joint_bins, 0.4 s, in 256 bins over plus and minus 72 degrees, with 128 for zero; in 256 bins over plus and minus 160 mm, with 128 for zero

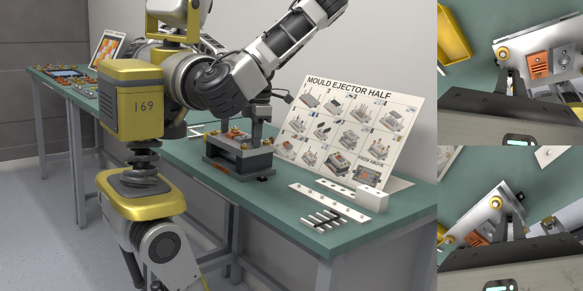R joints 129 6 -125 119 -63 50 110, 306 -12 106, 0 0 -100, -34 -94 0, 12. L joints 114 44 -115 136 -83 72 60, 295 142 107, 0 0 -100, -45 -90 0, 12. Torso joints 422. Base. Camera -422 -959 488, 51 80 -32, 85 -52 4

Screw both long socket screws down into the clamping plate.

128 129 128 128 127 128 132 63 128 128 128 128 129 128 124 63 128 128 128 128
